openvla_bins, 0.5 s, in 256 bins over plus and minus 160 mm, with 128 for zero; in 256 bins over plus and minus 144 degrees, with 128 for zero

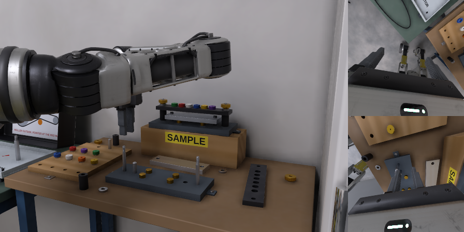R -138 40 926, 0 98 21, 41 -19 89, 28. L -604 -64 799, 0 98 21, 98 -4 17, 110. Base. Camera 347, 0 -98 -21

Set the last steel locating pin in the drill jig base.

79 131 227 128 128 128 65 128 128 128 128 128 128 255 128 128 128
